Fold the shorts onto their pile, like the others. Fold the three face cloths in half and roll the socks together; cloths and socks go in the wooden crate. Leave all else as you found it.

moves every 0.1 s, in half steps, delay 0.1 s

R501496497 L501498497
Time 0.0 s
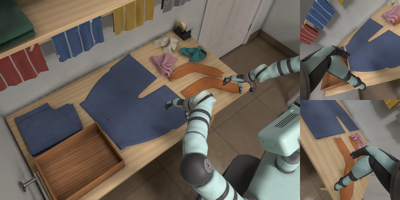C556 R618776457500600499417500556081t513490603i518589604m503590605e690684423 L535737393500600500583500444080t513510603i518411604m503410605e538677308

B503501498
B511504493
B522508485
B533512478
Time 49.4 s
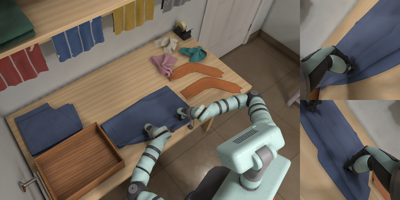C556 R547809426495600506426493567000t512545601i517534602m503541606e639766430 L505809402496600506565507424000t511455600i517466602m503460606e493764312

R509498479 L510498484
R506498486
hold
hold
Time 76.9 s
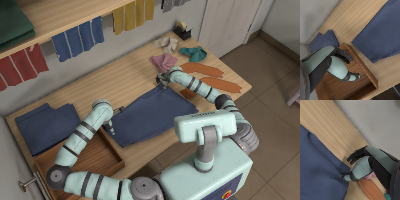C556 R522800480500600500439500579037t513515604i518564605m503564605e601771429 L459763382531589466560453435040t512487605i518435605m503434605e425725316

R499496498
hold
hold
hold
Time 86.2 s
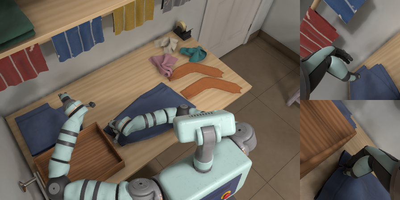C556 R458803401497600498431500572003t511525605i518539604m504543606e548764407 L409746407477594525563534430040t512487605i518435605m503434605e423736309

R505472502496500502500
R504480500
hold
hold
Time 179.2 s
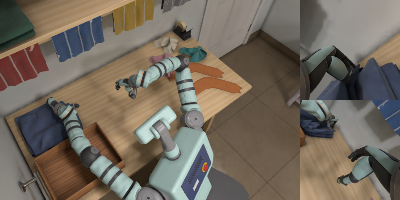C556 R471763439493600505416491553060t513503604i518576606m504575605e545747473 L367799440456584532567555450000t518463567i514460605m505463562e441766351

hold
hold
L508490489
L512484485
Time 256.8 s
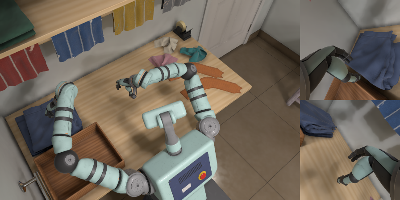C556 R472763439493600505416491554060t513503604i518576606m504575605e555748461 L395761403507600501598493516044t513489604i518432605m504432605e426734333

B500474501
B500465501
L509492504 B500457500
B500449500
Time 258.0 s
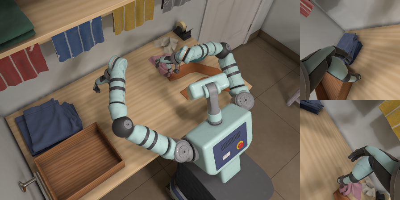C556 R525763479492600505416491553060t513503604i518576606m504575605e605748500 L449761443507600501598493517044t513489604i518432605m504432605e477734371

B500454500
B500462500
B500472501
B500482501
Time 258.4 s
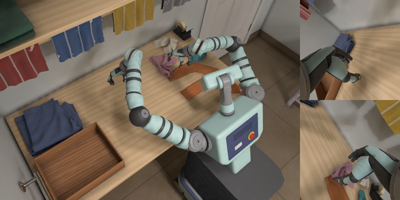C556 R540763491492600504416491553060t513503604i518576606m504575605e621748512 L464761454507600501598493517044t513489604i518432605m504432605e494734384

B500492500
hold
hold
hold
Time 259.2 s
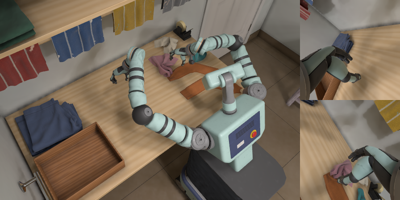C556 R542763493492600505416491553060t513503604i518576606m504575605e625748515 L466761456507600501598493517044t513489604i518432605m504432605e498734387

R503498505500502500500t500502500m500498500 L511498512501508502500t500498500i500502500m500501500
R506498512500506500500t500508500i500494500m500493500 L519498528501516502500t500495500i500505500m500504500
R507500519500508500500t500512500i500489500m500488500 L526500536501520502500
R508500520500508500500t500512500i500490500m500489500 L528500540502522504500t500496500i500504500m500504500
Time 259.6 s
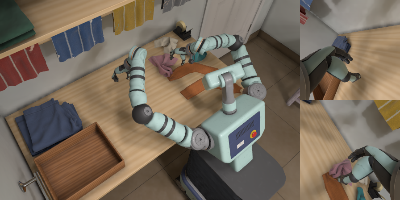C556 R543763494493600505417491555052t513507605i518573606m504571605e625748515 L468761460506600501599494509039t513486604i518435605m504434605e498735388

R507502521500508500500t500504500m500495500 L527502542502524504500t500497500m500501500
R508504523500510500500t500503500i500495500m500497500 L529502546501526502500t501486498i500509499m500504500
R507506526500510500500 L530506550502528504500t500499500i500501500m500500501
R507506526500510500500t501514497i500490498m500495499 L531508551502528504500t500489498i500507499m500505499
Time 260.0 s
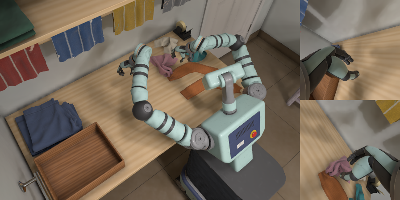C556 R544765500493600505421492561035t513515605i518563606m504563605e627748516 L474762470504600500599496490026t513478604i518441605m504438605e498736393

R507508526500512500500t500502500i500497500m500499500 L533510555502530504500t499506501i500497501m499500500
R507510530500512500500i500501500 L533510555502532504500i500497501m499500500
R508514532500512500500 L534514557502534504500m500498501
R506514533500512500500 L535516558505534504500
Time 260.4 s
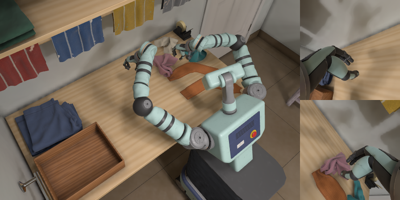C556 R545768507494600505427492568029t513519604i518560605m504561605e629749518 L481766482501600500594499466029t513481604i518440605m503439605e498738400

R506516533499512498500i500501500 L534516561505536504500
R506518533499512498500t500499500 L534518561502536504500
R504518534500514500500 L534520561502536504500
R504518534500514500500 L532522562503536505500
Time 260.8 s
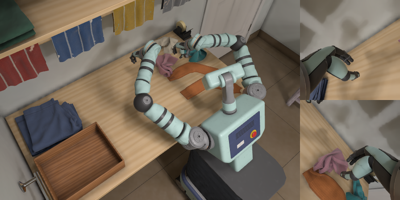C556 R546772514495600505434493574031t513517605i518561605m504561605e631752519 L488770497498600502582502442032t512483604i518439606m503438606e498743408

R505520536500514500500 L531522560504536503500
R503522537500514500500 L531522559504536503500
R502522535500516500500 L531526559501536502500
R501524533500518500500 L528528558500536500500
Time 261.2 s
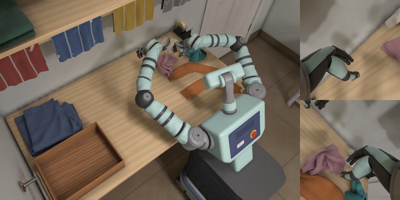C556 R546777523496600505442494581032t513517605i518561605m504561605e632754520 L495776511497600504562505422032t512483604i518439606m503438606e499749417

R501528533500518500500 L527530556502534499500
R501530533500518500500 L525532552503532501500
R501530533500516500500 L524532551503530501500
R501530531500516500500 L522534547502530499500
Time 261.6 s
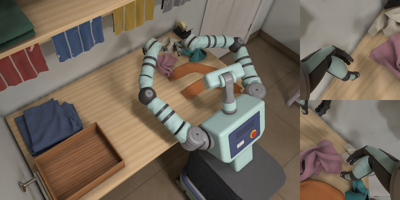C556 R546784531497600505454494589032t513517605i518561605m504561605e631757521 L501784524498600504540505408032t512483604i518439606m503438606e503756426

R501530529500514500500 L520534543502528499500
R500530527500514500500 L520532542501526502500
R500530525500514500500 L518530538501526502500
R499526523500512500500 L516528535502524499500
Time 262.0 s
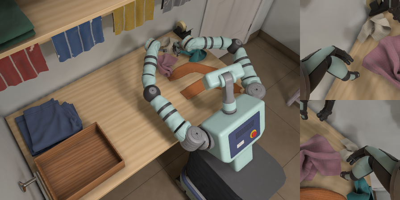C556 R546792538498600505465495593032t513517605i518561605m504561605e630761522 L505792534499600505519505402032t512483604i518439606m503438606e508763435

R499524521502510499500 L514526531502520499500
R500520518502510499500 L513522525501516502500
R502510508 L511512512501510502500
hold
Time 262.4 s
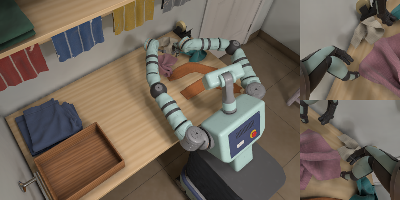C556 R546798543499600505472495596032t513517605i518561605m504561605e628764522 L508798542500600505505505400032t512483604i518439606m503438606e517768444

hold
hold
hold
hold
L501498493
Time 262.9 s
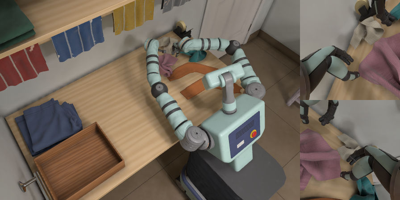C556 R546798543499600505472495596032t513517605i518561605m504561605e628764522 L508798542499600505504505400032t512483604i518439606m503438606e518768444

R502496499 L502498490
hold
L503496492
hold
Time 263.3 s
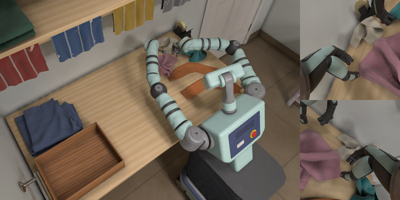C556 R546798543499600505472495596032t513517605i518561605m504561605e629764522 L508798541499600505504505400032t512483604i518439606m503438606e517769444

hold
R500510496 L503510494
R500524496 L503524494
R497534495 L503534496
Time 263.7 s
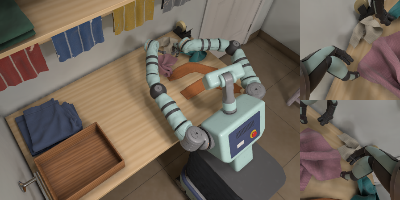C556 R546800543499600505472495596032t513517605i518561605m504561605e628764522 L508800541499600505504505400032t512483604i518439606m503438606e517769443

R497536495 L504536495
R499534494498500501500 L504534495501502497500
R500526496 L504526495
R500514496 L504514495500500500500
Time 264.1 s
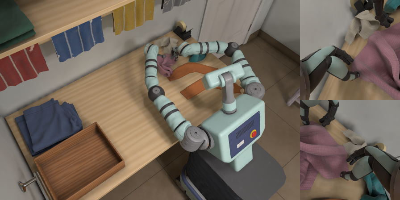C556 R545808542498600505472495596032t513517605i518561605m504561605e628769523 L508808541501600505504505400032t512483604i518439606m503438606e514774443

R501502497 L502502495
hold
hold
hold
L503502496
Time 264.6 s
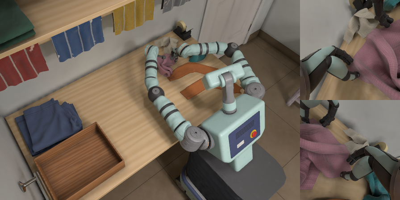C556 R545809542498600504472495596032t513517605i518561605m504561605e628770523 L509810541500600505504505400032t512483604i518439606m503438606e514775442

L503506496
L502504495
L502504495
hold
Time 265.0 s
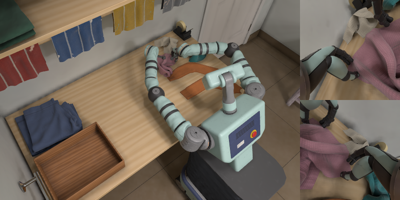C556 R545809542498600504472495596032t513517605i518561605m504561605e628770523 L509810541500600505504505400031t512483604i518439606m503438606e514776443

L502502495
hold
Lt502501501
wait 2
R501500497 L501502497t502502500
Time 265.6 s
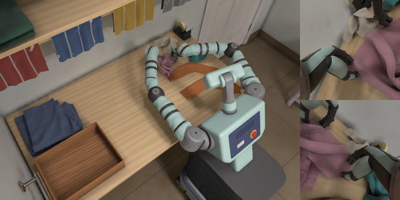C556 R545809542498600504472495596032t513517605i518561605m504561605e628770523 L509810541500600505504505400031t512482605i518439606m503438606e514776442

R499504498
R500506500 Lt502502500
R502504499
R501504497
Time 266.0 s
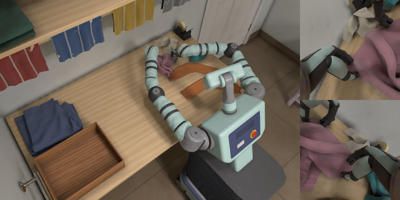C556 R545810542498600504472495596032t513517604i518561605m504561605e628770523 L509810541500600505504505400031t512482604i518439606m503438606e514776443

Lt502502501
hold
hold
Lt502503500
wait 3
Rt500502500i500498500m500498500 Lt501500501i500503500m500503500
Rt500505500i500495500m500495500 Lt500496501i500506500m500506500
Ri500495500 Lt500496500
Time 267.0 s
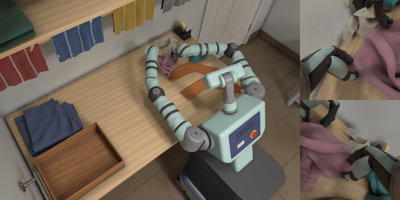C556 R545811542498600504472496596030t512518604i518560605m504560605e628771523 L509810541500600505504505400030t513482605i518440606m503440606e515776443

Ri500495500m500495500 Lt500494500i500506500m500506500
Rt500504500i500495500m500495500 Lt500494500i500506500m500506500
Rt500504500i500495500m500495500 Lt500494500i500506500m500506500
Rt500504500i500495500m500495500 Lt500494500i500506500m500506500
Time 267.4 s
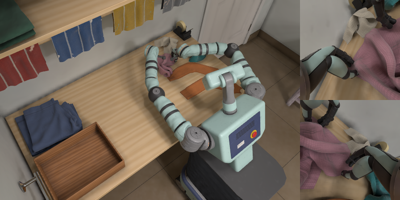C556 R545811542498600504472495596020t512521604i518554605m504554605e628771523 L509810541500600505504505400018t512478605i518448606m503447606e515776443

Rt500505500i500495500m500495500 Lt500494500i500506500m500506500
Ri500494500m500495500 Lt500494500i500507500m500506500
Rt501505500i500494500m500495500 Lt500493499i500507499m500506499
Rt501505500i500494500m500495500 Lt501493499i500508498m500506499
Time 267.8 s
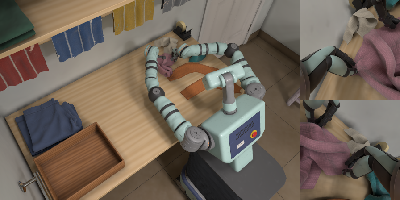C556 R545811542498600504472495596010t512525605i518548606m504548605e628771523 L509810541500600505504505400005t512472605i518454606m503454606e514776443

Rt501505500i500494499m500495500 Lt501494500i500506498m500506500
Rt500505500i500493498m500495500 Lt501494500m500505500
Rt500505500m500495500 Lt501494498i499503499m500501499
Rt500505500m500495500 Lt502481492i498511495m501506496
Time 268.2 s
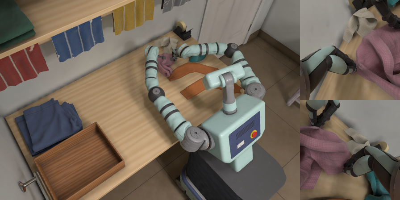C556 R545811542498600504472495596000t513530605i518540605m504542606e628771523 L509810541500600505504505400000t512467605i518460605m503461606e514776443

Rt500506500 Lt504470484i497520490m501510494
Rt500507500 Lt505468481i497522487m501511494
Rt500508499
Rt501511498i499499500m500498499 Lm501510494
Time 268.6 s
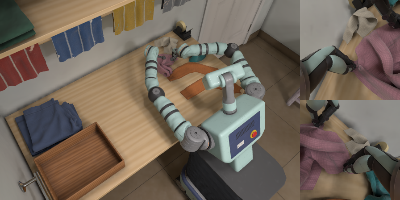C556 R545810542498600504472495596000t512533606i518540605m504539606e628770523 L509811541500600505504505400000t511461603i518463604m503462604e514776443

Rt502521491i498490496m500493496 Li497519488
Rt504534483i497480489m501489493
Rt505537479i497475486m502488492
hold
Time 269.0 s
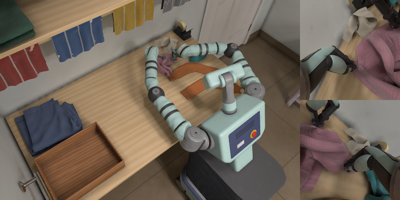C556 R545811542498600505472495596000t511541604i518540605m503536605e628771523 L509811541500600505504505400000t511461603i518463603m503462604e514776443

Ri497478487
R501500497t506530482
hold
Rt506529482
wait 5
L501500497
Rm501491494
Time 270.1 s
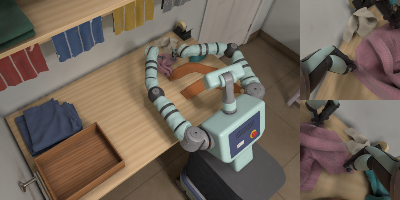C556 R545811542498600505472495596000t512544603i518540605m504536604e628771523 L509811541500600505504505400000t511461603i518464603m503462604e514776443

hold
hold
Rm501491494
hold
